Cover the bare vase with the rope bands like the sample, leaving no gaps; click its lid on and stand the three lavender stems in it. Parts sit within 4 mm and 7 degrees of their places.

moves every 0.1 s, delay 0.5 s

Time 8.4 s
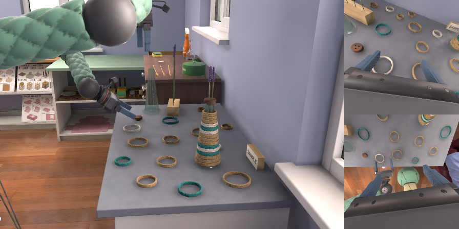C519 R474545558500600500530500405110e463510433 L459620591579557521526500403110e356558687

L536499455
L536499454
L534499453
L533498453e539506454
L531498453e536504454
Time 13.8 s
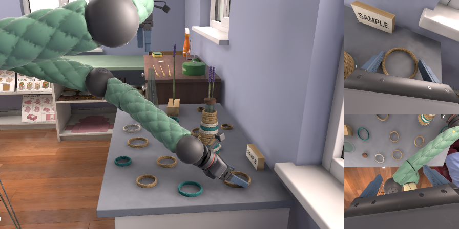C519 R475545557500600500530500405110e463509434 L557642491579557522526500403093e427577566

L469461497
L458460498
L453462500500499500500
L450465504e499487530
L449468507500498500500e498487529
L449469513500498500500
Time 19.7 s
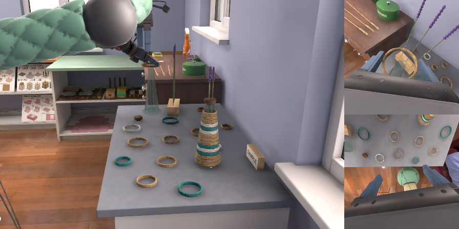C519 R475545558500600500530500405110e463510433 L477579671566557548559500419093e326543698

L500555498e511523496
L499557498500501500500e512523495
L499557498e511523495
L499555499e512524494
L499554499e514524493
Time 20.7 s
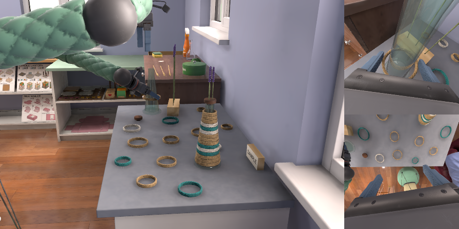C519 R475545558500600500530500405110e463510433 L478625671566557548558500419093e330558696

hold
hold
hold
hold
L493492495
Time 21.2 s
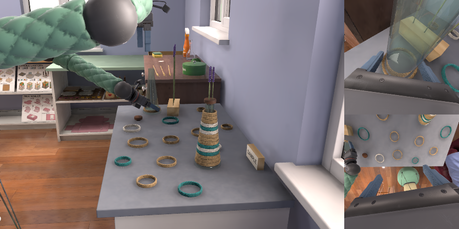C519 R475545558500600500530500405110e463510433 L478639671566557548558500419105e332565695

L486486488
L479479476
L476476465
L483479454e510498498
L497485447500501500500
L514492445500502500500
L526497447500503500500
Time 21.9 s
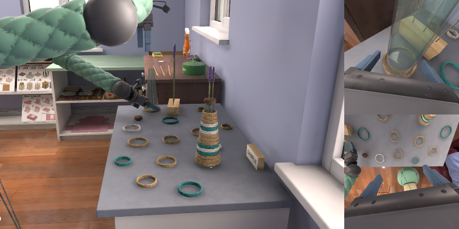C519 R475545558500600500530500405110e463510433 L476638670566557548558500419110e331564695

L536499453500504500500
L541499458500504500500e553508477
L546498460500505500500
L547498463500505500500
L549500465500506500500
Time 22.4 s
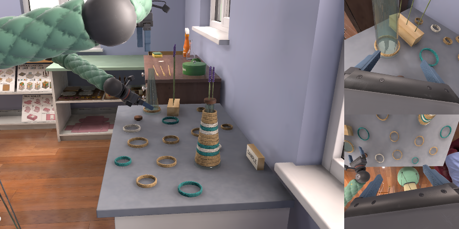C519 R475545557500600500530500405110e463510433 L470629646567557547557500418110e336564694

L549500467500506499500
L550499468500506499500
L550499468500505500500
L548499470500505500500e543503466
L545499470500505499500e540502466
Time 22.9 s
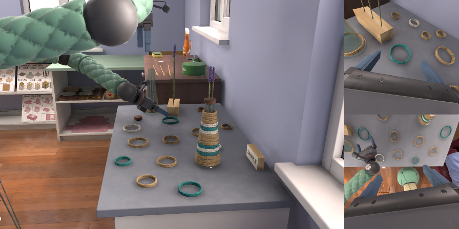C519 R475545558500600500530500405110e463510433 L490630626570558542551500414110e361568682

L540498474500505499500
L533499478500504500500
L525499483500503500500
L518498486
L513498491500501499500
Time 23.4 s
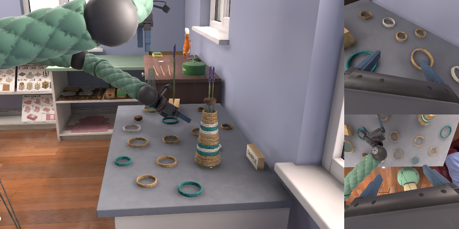C519 R475545558500600500530500405110e463510433 L518631608574558535542500409110e382570667

L509498493500501500500
L505499497500501500500
hold
hold
L499498499
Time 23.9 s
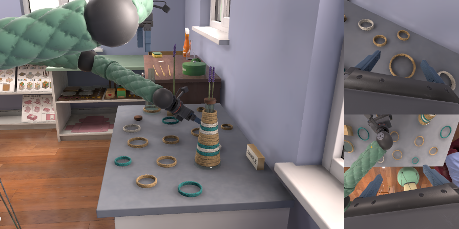C519 R475545557500600500530500405110e463510433 L534631597576557530537500407110e394570656

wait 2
L499507499
L499515499
L499522499
L499522500
L499517500
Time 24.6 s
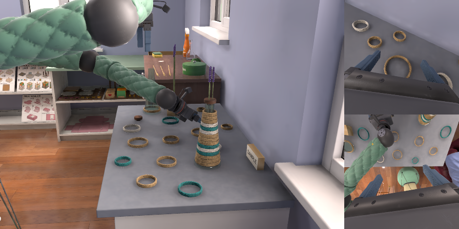C519 R475545557500600500530500405110e463510433 L537631595577557529536500407110e396570653

L499510500
L499503500
hold
hold
L499499500500500500473
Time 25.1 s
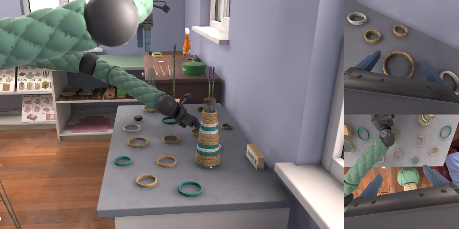C519 R475545557500600500530500405110e463510433 L537638595577557529536500407110e396575652

hold
hold
hold
L499493500
L498485501
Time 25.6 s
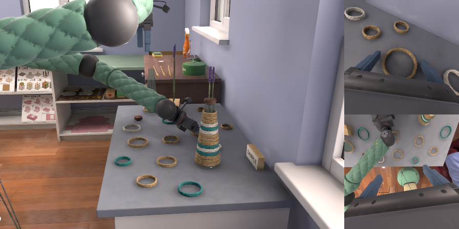C519 R475545557500600500530500405110e463510433 L537642595577557529536500407110e396577651

L494475506500499500500
L486467515500497500500
L478461523500495500500
L473459529500494500500
L471460531500494500500e482480523
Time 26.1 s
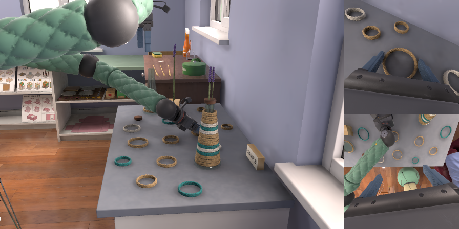C519 R475545557500600500530500405110e463510433 L537641595577557529536500407091e396576651

L471460532500494500500
L471459532501494500500
L471460530500493501500
L471458530500493500500
L471457530500494500500
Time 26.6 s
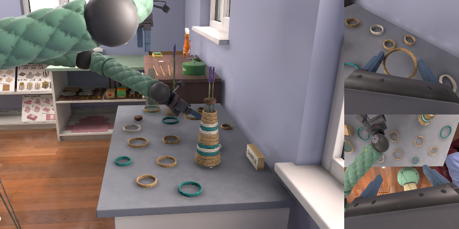C519 R474545557500600500530500405110e463510433 L528624606575557534542499409091e389568661

L471459530500494500500
L471459531500494500500
L470461533501493501500
L469464535501493501500e474484516
L469467537500494500500e473485515
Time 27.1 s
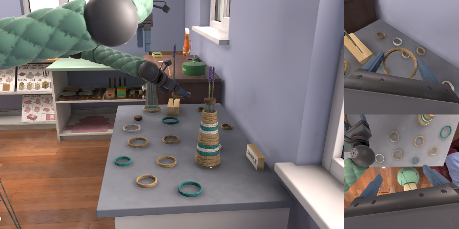C519 R475545557500600500530500405110e463510433 L514603622570557542552499414091e376557674

L468473540500494500500
L468480541500493500500
L468485542500493500500
L472492538500494500500
L476496534500495500500
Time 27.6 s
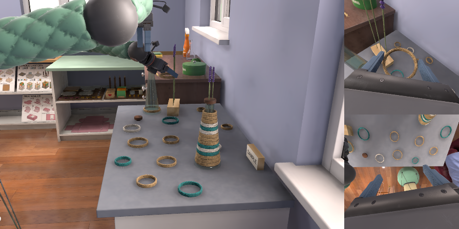C519 R475545558500600500530500405110e463510433 L500586638566557549560500420091e361548685

L482500526500496500500
L486502520501497500500
L489503514501498500500e493501502
L492502509
L495501505500499500500
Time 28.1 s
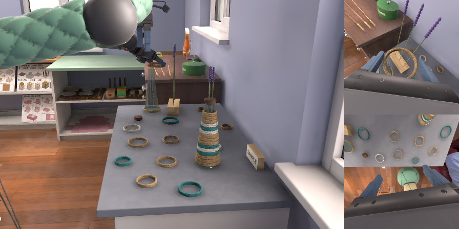C519 R474545558500600500530500405110e463510433 L483577661559557556569499428091e343544693

L496501503
hold
hold
hold
hold
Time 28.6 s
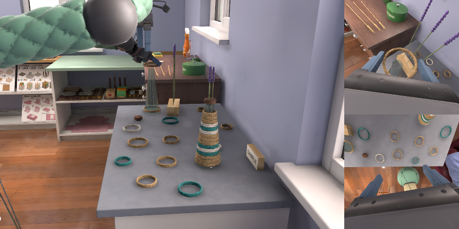C519 R475545558500600500530500405110e463509433 L478579670557557559572500430091e334544696

hold
hold
L500498498
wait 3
L498506499
L498517499
L499532499
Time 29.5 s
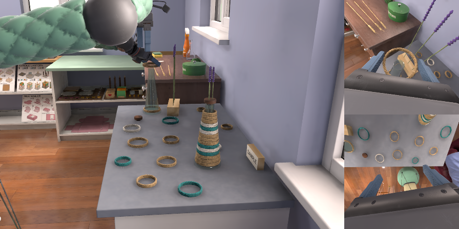C519 R475545558500600500530500405110e463509433 L477579671557557559572500431091e333544696

L500543499
L499551498e510518496
L499553498
L499552499
L499554499
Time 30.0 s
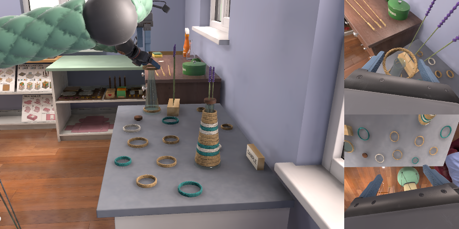C519 R474545557500600500530500405110e463509433 L477584671557557559572500431091e333546696

L499553498
L499549498
L499543499
L499531499e511513494
L499520499
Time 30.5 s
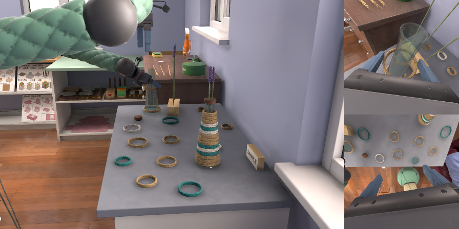C519 R475545558500600500530500405110e463510433 L477612671557557559572500431091e335554695

L500509498500500500516
L499504499
hold
hold
hold
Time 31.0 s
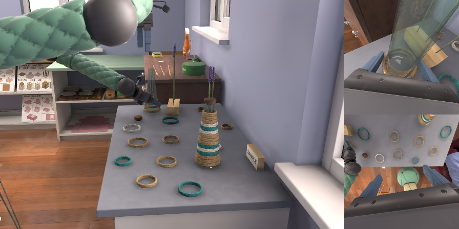C519 R475545558500600500530500405110e463510433 L477634671557557559572500431091e338564693

hold
hold
hold
hold
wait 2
L495493494
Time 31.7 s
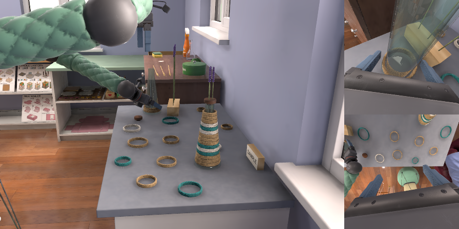C519 R475545558500600500530500405110e463510433 L477636671557557559572500431107e338565693

L489488487
L485483475
L484482463
L487485452
L491490447
L496496445500499500500e532510487
L498498443e536510485
L498499444e537510483
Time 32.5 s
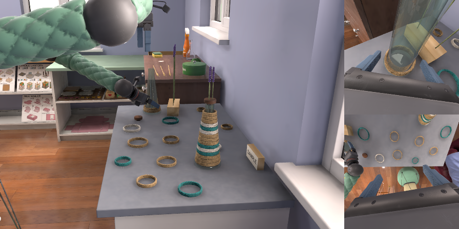C519 R475545558500600500530500405110e463510433 L473633666557557559572500431107e337564693

L498499444
L499500444500501500500
L499500444500502500500
L499500444500503500500
L499501442500505500500
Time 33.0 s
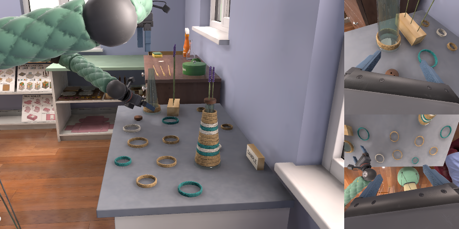C519 R475545557500600500530500405110e463510433 L469629640556557559573500431107e347567689

L499501442500507500500e534510475
L499500443500508500500
L500499446500510500500
L500500448500511500500
L500500457500510500500
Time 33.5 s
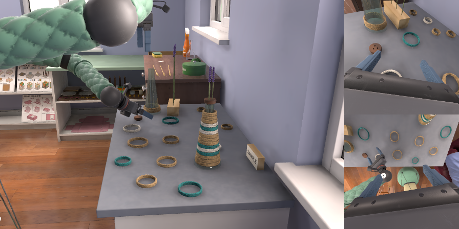C519 R475545558500600500530500405110e463510433 L468629612558557558571500430107e363573679

L499501463500509500500
L499500471500508500500
L499500477500507500500
L500499484500505500500
L500499489500504500500
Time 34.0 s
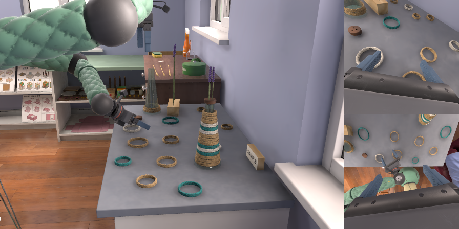C519 R475545557500600500530500405110e463510433 L468630583566557549559500420107e378578668

L499499494
L499499496
hold
hold
hold
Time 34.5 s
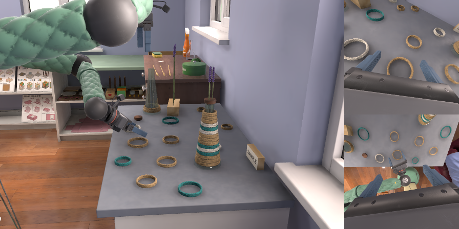C519 R475545557500600500530500405110e463510433 L468631569572557539548500412107e383579663

hold
hold
L499499500
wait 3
L499507499
L499515499
L499522500
L499522500e500509496
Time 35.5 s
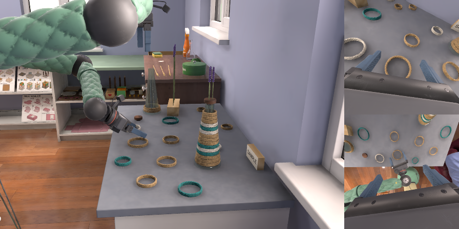C519 R475545557500600500530500405110e463510433 L468631567572557538547500412107e384580662

L499518499
L500510499
L499504499
hold
hold
L499499500500500500472
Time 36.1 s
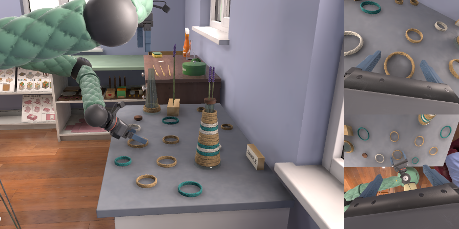C519 R475545557500600500530500405110e463510433 L468640568572558538547500412107e383583661

hold
hold
hold
hold
hold
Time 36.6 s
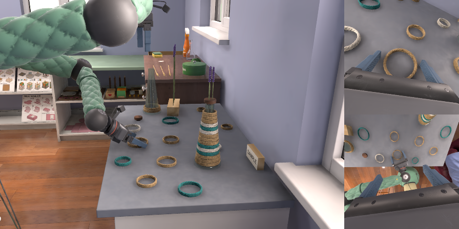C519 R475545557500600500530500405110e463510433 L468643567572557538547500412107e383584661

L499494499
L499485500
L500474505
L501464514
L501459524500499500500
L501459534
L502462540500498500500
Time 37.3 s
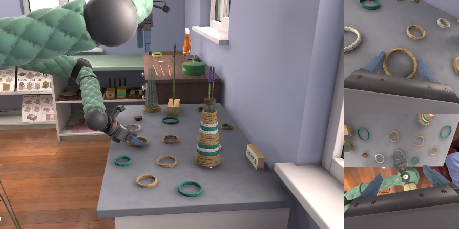C519 R475545557500600500530500405110e463510433 L468641567572557538547500412087e383584661

L503464544
L503466545500498500500
L503467546e472475523
L503468546501498500500e472476522
L503468544e473480518
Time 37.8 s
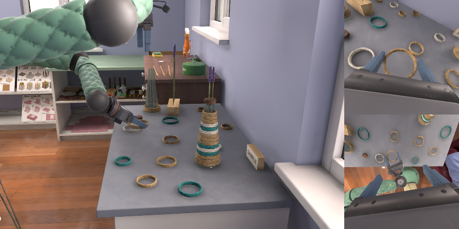C519 R475545557500600500530500405110e463510433 L469625577572558539547500412087e378574669

L504467545500498499500e472482517
L503468544e473481515
L504468545500498500500e474483514
L504467545
L504468546500498500500
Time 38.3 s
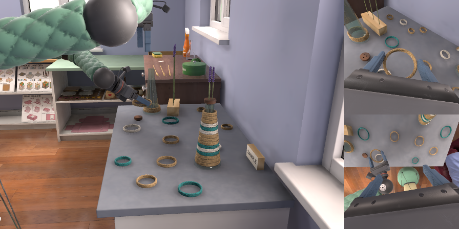C519 R475545558500600500530500405110e463510433 L471609600571558541550500413087e364561682

L503470545
L503471548501498500500
L503475548501498500500
L503478548
L503482546500499499500e482494505
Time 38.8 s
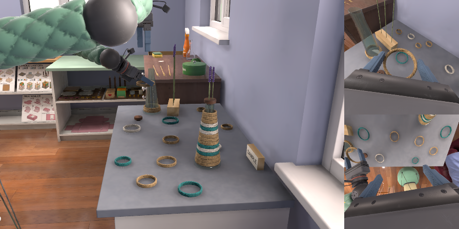C519 R475545558500600500530500405110e463510433 L473591627570558543552500415087e348551691

L502488542500498499500e486494504
L502494535
L501500528
L502500521
L501503516500499500500
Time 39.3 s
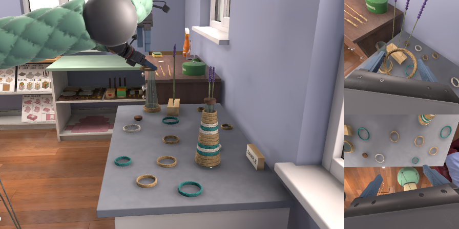C519 R475545558500600500530500405110e463510433 L476580649569557545555500416087e334545696

L500502511
L499501506
L499500502
hold
hold
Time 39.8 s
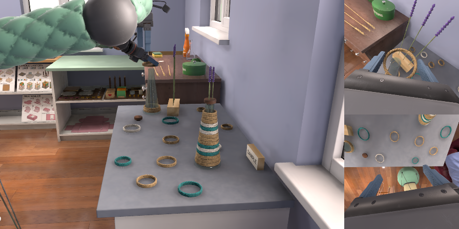C519 R475545558500600500530500405110e463510433 L477578667568557546556500417087e326543698

hold
hold
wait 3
L499506498
L499516498
L500530498
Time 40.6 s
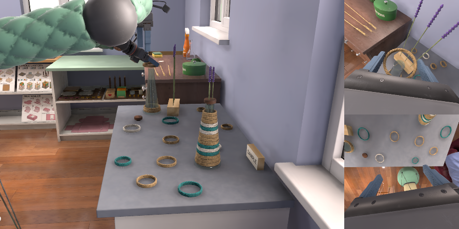C519 R475545558500600500530500405110e463510433 L478579671568557546557500418087e325544699

L500540499
L499547499
L499549499e509516497
L499551498
L499550498
L499551498
L499547499
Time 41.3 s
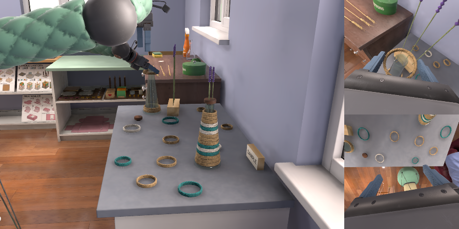C519 R475545557500600500530500405110e463510433 L478588671568557546557500418087e326548698

L499539499
L499527499
L499517498
L499510499500500500517
L499504499
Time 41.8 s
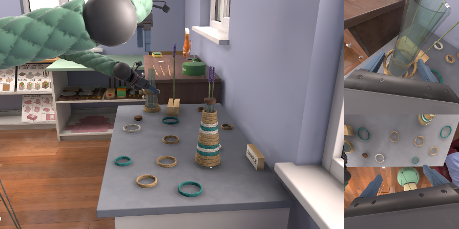C519 R475545557500600500530500405110e463510433 L478618671568557546557500418087e328557697

hold
hold
hold
hold
hold
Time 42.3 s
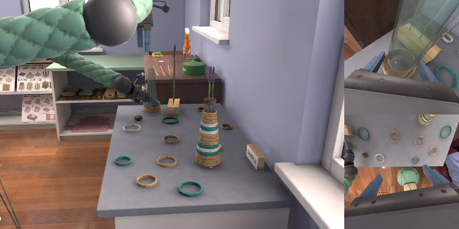C519 R475545558500600500530500405110e463510433 L478632671568557546557500418087e330563696

hold
hold
L500498500
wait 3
L492492494
L485486488
L479479477501499500500
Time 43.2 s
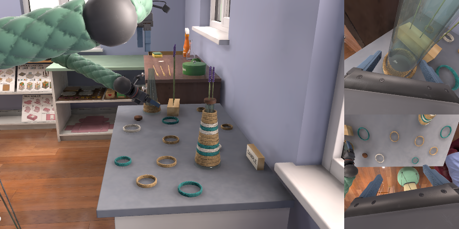C519 R475545558500600500530500405110e463510433 L478633671568557546557499418104e330564695

L478477465501498500500e503496500
L487483455500496500500e520500495
L500490448500495500500
L520501451500495501500
L535507460500496501500
L545509470500497500500
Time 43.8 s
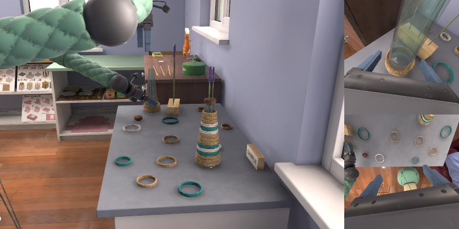C519 R474545558500600500530500405110e463510433 L472629666567557547557500418104e327562696

L546507479
L542505484e544508478
L535504488500501500500
L528502491
L522502493500501500500
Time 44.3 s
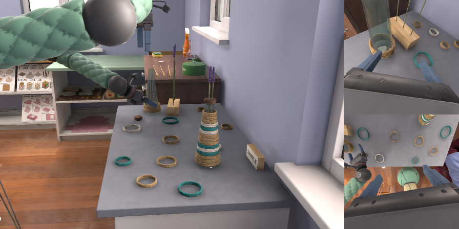C519 R475545557500600500530500405110e463510433 L476626644564558551563500422104e344566691

L515501495
L511501496
L506499498
hold
hold
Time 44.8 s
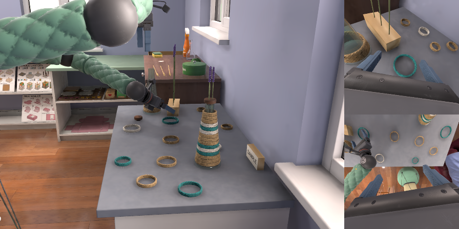C519 R474545558500600500530500405110e463510433 L497630636563558552564500423104e363569681

hold
L500507498
L500515498
L500522499
L500521500
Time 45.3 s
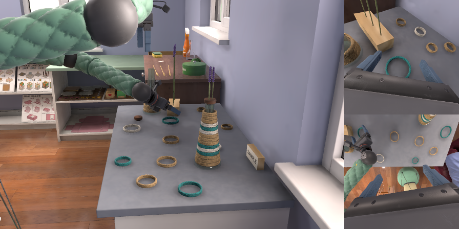C519 R475545558500600500530500405110e463510433 L502631635563558552563500423104e367570678

L499517499
L499510499
L499503499
hold
hold
